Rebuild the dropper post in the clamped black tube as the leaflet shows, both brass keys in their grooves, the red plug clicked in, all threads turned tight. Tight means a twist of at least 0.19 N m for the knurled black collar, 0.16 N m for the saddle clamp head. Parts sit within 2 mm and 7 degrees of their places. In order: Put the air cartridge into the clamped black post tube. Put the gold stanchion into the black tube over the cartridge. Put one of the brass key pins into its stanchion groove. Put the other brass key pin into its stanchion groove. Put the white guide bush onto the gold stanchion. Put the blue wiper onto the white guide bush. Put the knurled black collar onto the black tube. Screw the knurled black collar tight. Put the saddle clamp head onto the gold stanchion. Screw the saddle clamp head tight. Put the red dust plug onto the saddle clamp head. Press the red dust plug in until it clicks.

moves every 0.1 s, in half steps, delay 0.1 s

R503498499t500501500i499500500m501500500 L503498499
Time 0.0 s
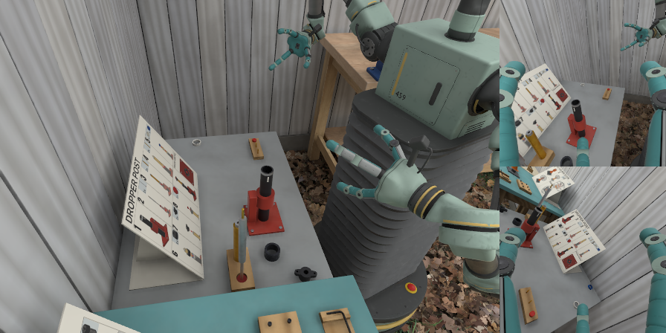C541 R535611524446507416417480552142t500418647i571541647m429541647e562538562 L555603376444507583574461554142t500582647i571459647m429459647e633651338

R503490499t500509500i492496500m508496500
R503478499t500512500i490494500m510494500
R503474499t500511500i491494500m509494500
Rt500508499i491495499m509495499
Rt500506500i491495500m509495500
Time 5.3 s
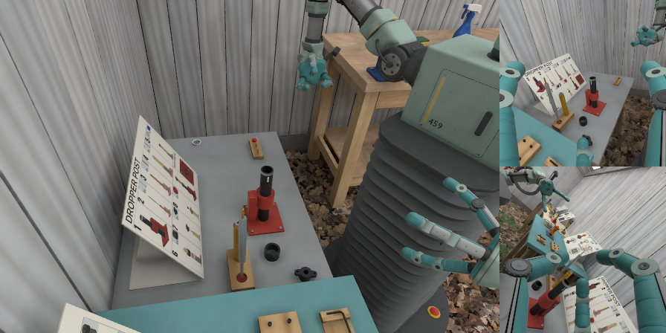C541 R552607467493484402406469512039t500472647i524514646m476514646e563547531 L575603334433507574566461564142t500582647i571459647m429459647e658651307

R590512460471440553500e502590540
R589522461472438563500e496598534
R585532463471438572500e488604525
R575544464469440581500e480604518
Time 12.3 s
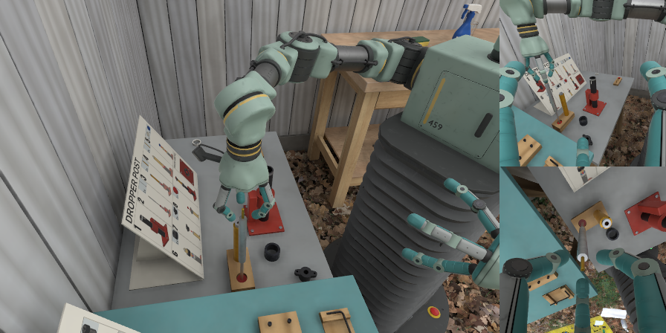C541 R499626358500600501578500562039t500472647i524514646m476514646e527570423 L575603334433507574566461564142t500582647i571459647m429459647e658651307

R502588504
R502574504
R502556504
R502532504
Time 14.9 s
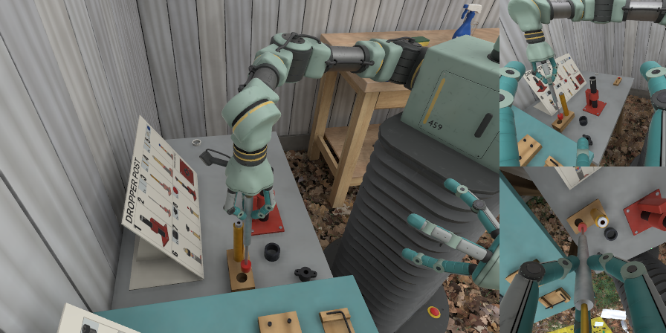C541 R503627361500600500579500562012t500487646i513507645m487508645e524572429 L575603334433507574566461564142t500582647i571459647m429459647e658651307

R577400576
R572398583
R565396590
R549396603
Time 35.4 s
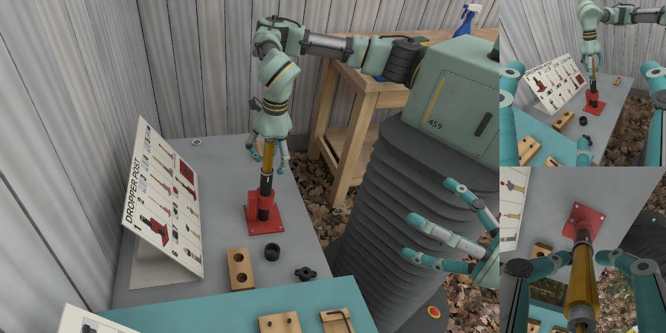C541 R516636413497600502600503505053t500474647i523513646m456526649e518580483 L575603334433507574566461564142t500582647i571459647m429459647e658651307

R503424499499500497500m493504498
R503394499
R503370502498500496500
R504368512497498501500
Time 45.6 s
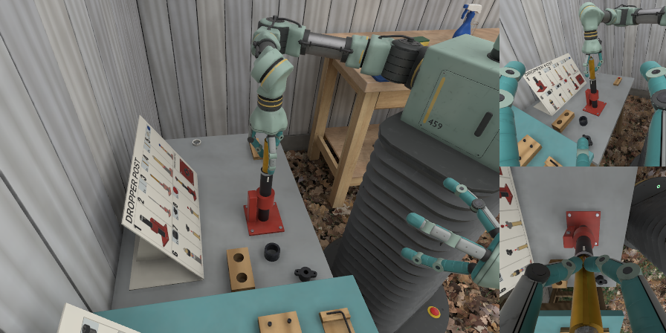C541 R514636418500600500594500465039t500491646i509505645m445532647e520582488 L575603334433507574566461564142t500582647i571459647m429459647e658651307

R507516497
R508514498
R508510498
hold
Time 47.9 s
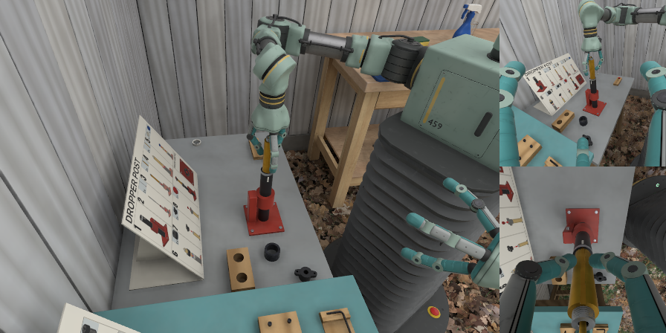C541 R515631416500600500593500465049t500483646i515509647m445532647e519579486 L575603334433507574566461564142t500582647i571459647m429459647e658651307

R503376531500490507500
R504412565500480514500
R503468606502468523500
R501514634503460528500
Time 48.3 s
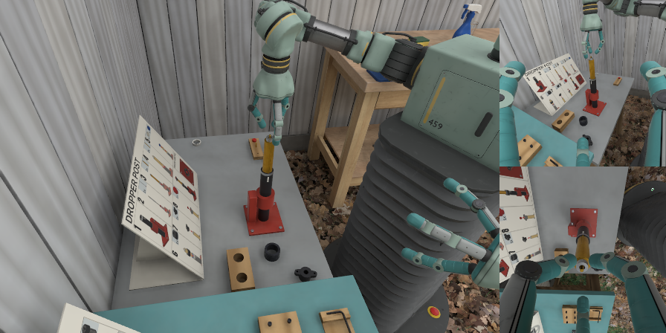C541 R515612419497600500595503468049t500483646i515509647m445532647e522568488 L575603334433507574566461564142t500582647i571459647m429459647e658651307

R501548648506456531500
R502566651509454530500
R503576642511454527500
R502582632513454521500
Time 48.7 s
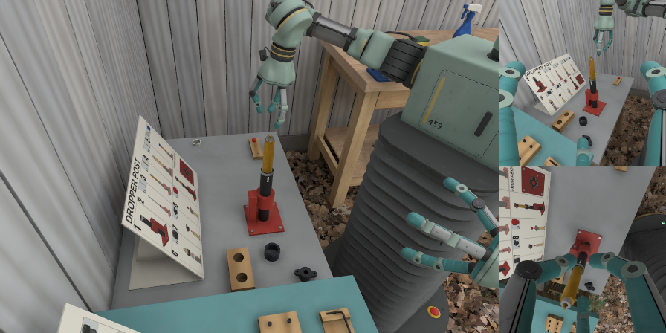C541 R514616441481598499598519491049t500483646i515509647m445532647e531573510 L575603334433507574566461564142t500582647i571459647m429459647e658651307

R503586620513456516500
R501592612515458510500
R503596603517460507500
R502600593517462504500
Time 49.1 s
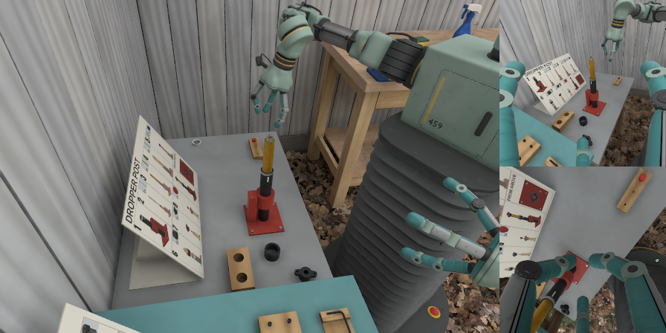C541 R514630461471596500595528516049t500483646i515509647m445532647e545584529 L575603334433507574566461564142t500582647i571459647m429459647e658651307

R502602586516464501500
R500602582516464498500e569530544
R501602580517464497500e562528537
R501602580517464497500
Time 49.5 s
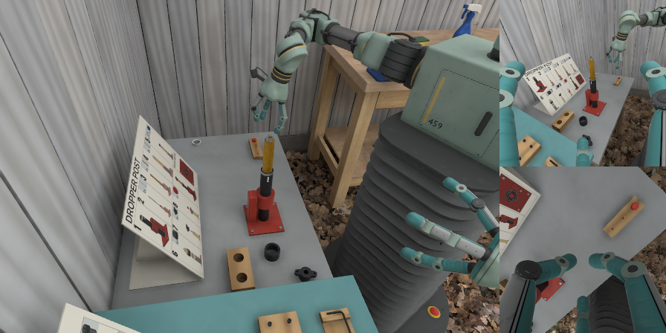C541 R514646475470595502589527538049t500483646i515509647m445532647e558591539 L575603334433507574566461564142t500582647i571459647m429459647e658651307

R501604580515466496500
R501602580515466496500
R502600579515466496500
R501594573514468497500
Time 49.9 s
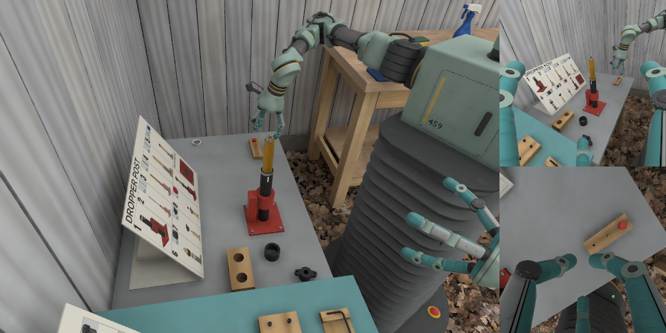C541 R513663488472596505580520556049t500483646i515509647m445532647e567594544 L575603334433507574566461564142t500582647i571459647m429459647e658651307

R503578560511472498500
R503558546508480498500
R504532527506488499500
R503514514503494499500
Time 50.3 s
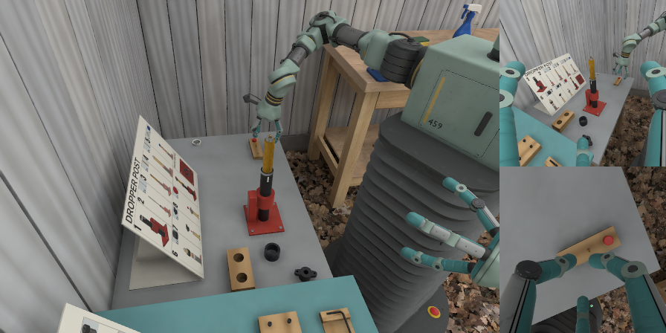C541 R513676498473596507571515569049t500483646i515509647m445532647e570594545 L575603334433507574566461564142t500582647i571459647m429459647e658651307

hold
hold
hold
R502508501
R502522501e480492491
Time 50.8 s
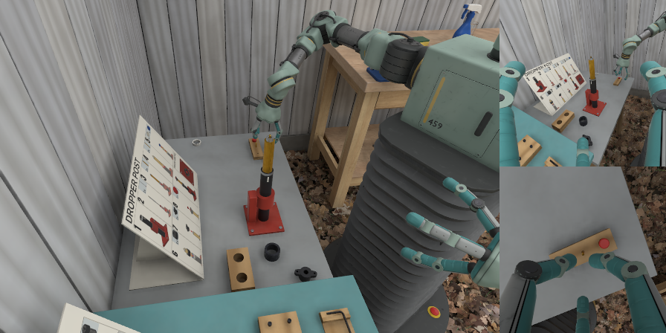C541 R513679500473596507568514572049t500483646i515509647m445532647e570594546 L575603334433507574566461564142t500582647i571459647m429459647e658651307

R500540500e467488485
R500548500e459484482
R500546500498500499500e462490481
R502536501e470494484
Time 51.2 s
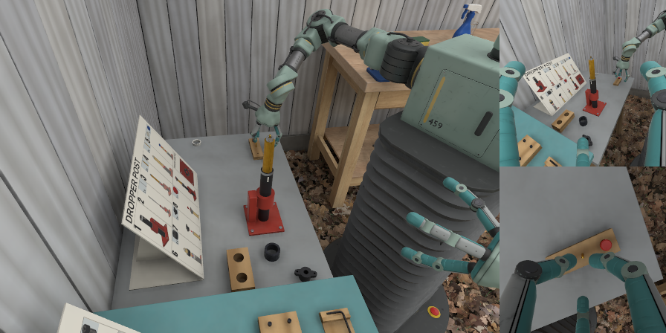C541 R513685501473596507568514572049t500483646i515509647m445532647e567592544 L575603334433507574566461564142t500582647i571459647m429459647e658651307

R503522499
hold
hold
hold
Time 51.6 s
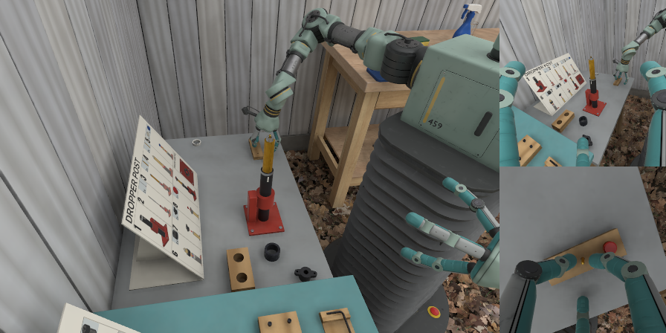C541 R513690501474596507568514572049t500483646i515509647m445532647e563591542 L575603334433507574566461564142t500582647i571459647m429459647e658651307

hold
Rt500507500i493496500
hold
Rt500506500
hold
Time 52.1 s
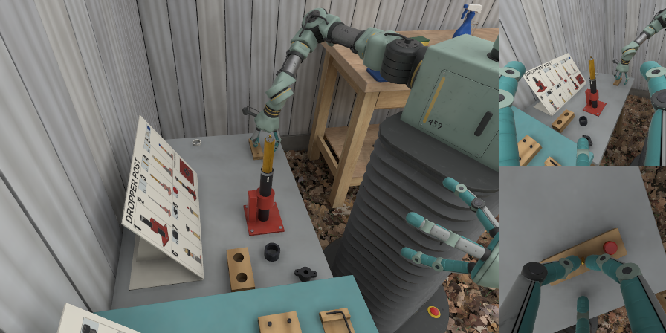C541 R513690501474596507568514572041t500489647i510506647m445532647e563591542 L575603334433507574566461564142t500582647i571459647m429459647e658651307

hold
Rt500502500i499499499
hold
Rt500503499i498498498
hold
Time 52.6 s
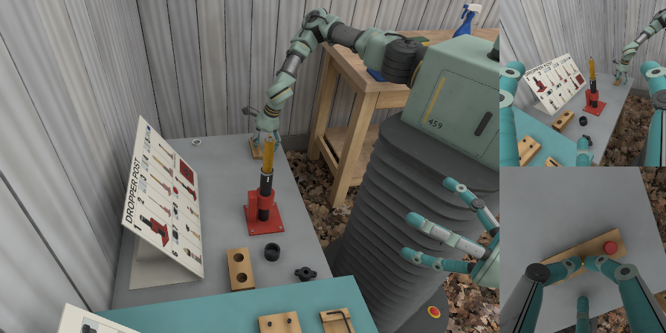C541 R513690500474596507568514572040t500490647i509506647m445532647e563591542 L575603334433507574566461564142t500582647i571459647m429459647e658651307

Ri497497498
Rt500501498i497496498
hold
hold
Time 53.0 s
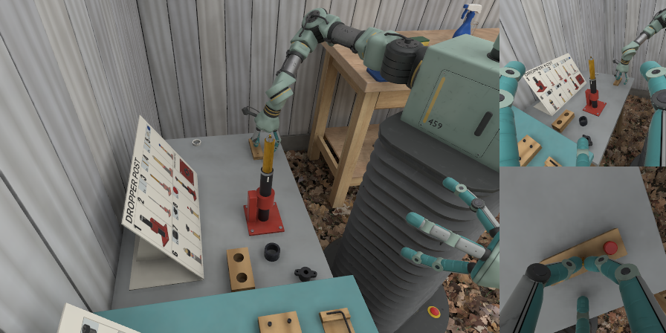C541 R513690500474596507568514572039t500491646i508505646m445532647e563591542 L575603334433507574566461564142t500582647i571459647m429459647e658651307

hold
R503482499
R502464497502498501500
R503442485502490501500
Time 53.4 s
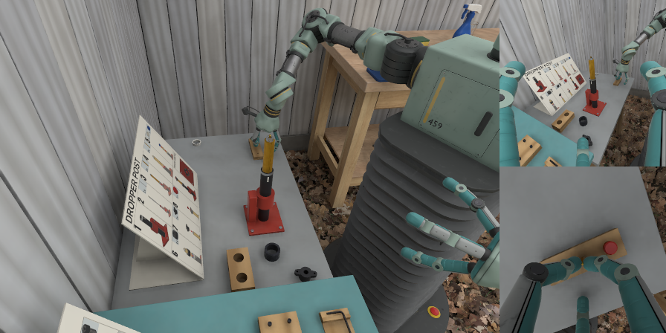C541 R513690500474596507568514572039t500490646i508505646m445532647e563591542 L575603334433507574566461564142t500582647i571459647m429459647e658651307

R504426466503480499500
R505410438506464499500
R505398414508448498500
R507390396511436498500
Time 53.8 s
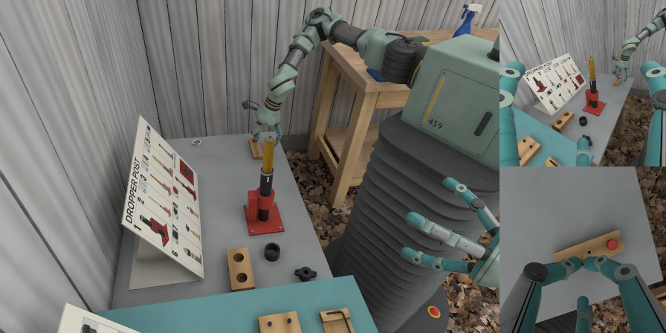C541 R513681498473596506564513576039t500490646i508505646m445532647e566590544 L575603334433507574566461564142t500582647i571459647m429459647e658651307

R507384386511432498500
R509382383513430499500
R506380384512428501500
R509380383512428501500
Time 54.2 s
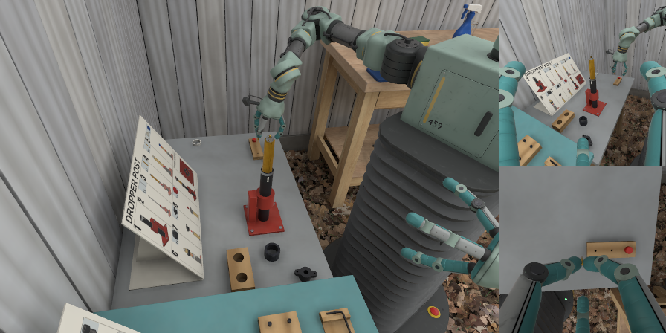C541 R514662479473596502531507595039t500490646i508505646m445532647e560589540 L575603334433507574566461564142t500582647i571459647m429459647e658651307

R507380382511428502500
R509380383512428503500
R507380382512428503500e407470413 Le500500500
R507380382514428505500
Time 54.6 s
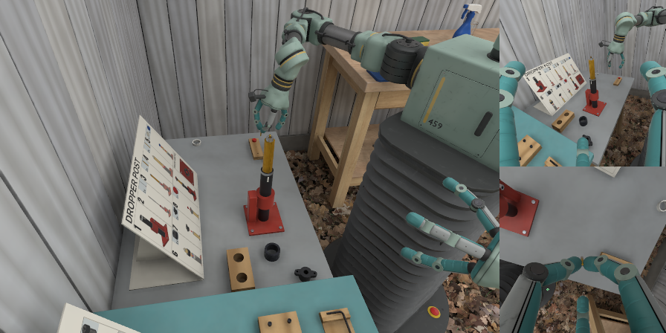C541 R514644461472596497492501600039t500490646i508505646m445532647e547588531 L575603334433507574566461564142t500582647i571459647m429459647e658651307

R507378382513428506500
R509378383513428506500
R509378383512430508500
R509380383512430508500
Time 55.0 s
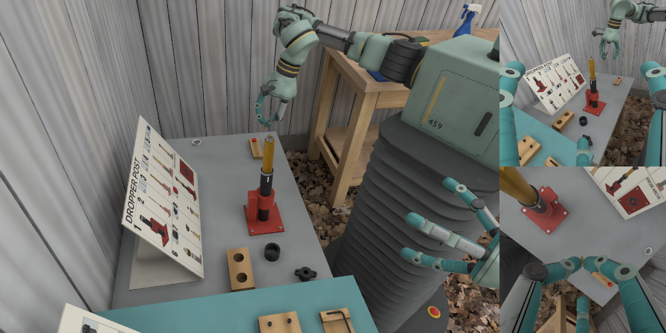C541 R515625442471595492454493588039t500490646i508505646m445532647e533581516 L575603334433507574566461564142t500582647i571459647m429459647e658651307

R507386382513428506500
R506412376519426489500
R504450372527428470500
R502508386531438458500
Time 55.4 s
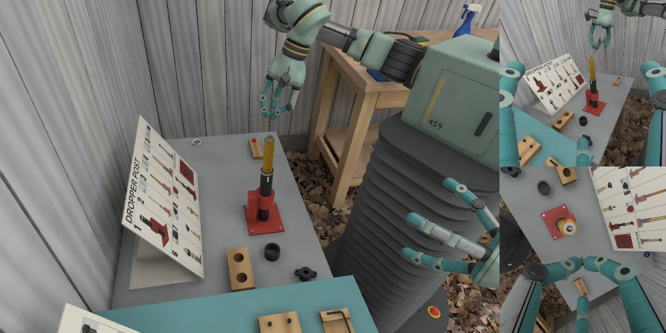C541 R516607423473596488424486563039t500490646i508505646m445532647e525568497 L575603334433507574566461564142t500582647i571459647m429459647e658651307

R500556411527454456500
R500594450519472469500
R501612481
R502614501
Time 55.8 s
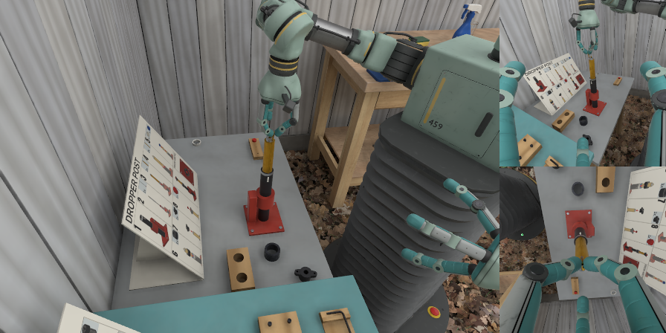C541 R517612407497600500407498537039t500490646i508505646m445532647e520566477 L575603334433507574566460564142t500582647i571459647m429459647e658651307

R502608508
R500590507
R501570506
R501544503
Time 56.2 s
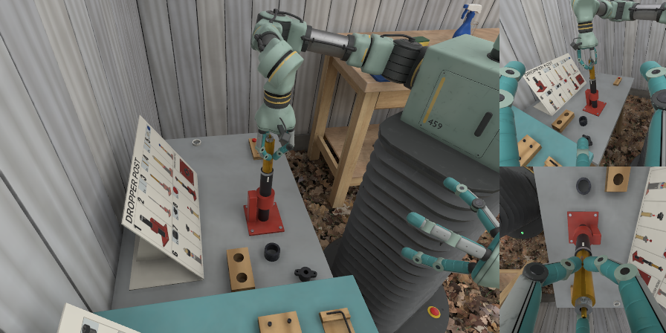C541 R517630407500600501406499535039t500490646i508505646m445532647e518576477 L575603334433507574566461564142t500582647i571459647m429459647e658651307

hold
hold
hold
hold
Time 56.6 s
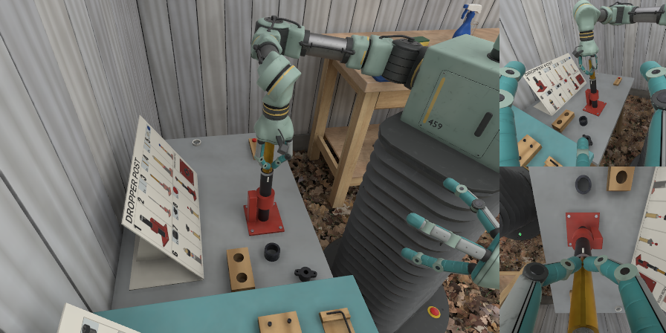C541 R517636407499600501406499535039t500490646i508505646m445532647e518579478 L575603334433507574566461564142t500582647i571459647m429459647e658651307

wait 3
R501498503
hold
hold
R500500507
R498502511498500499500
R497504515
